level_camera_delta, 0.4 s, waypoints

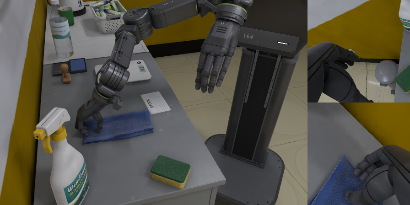R -194 602 669, 5 100 2, -97 5 -25, 26, tips 13 20 105, 18 59 106, 3 59 105, -11 59 102, -23 61 92. L 121 319 537, 0 100 0, 49 0 87, 81, tips 13 10 103, 18 -89 104, 3 -90 105, -11 -90 102, -24 -88 86. Camera 622, 0 59 81, 100 0 0

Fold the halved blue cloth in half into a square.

R500503500500500500491t500506500i500494500m500496501r500495500l500495500 L500500500500500500500
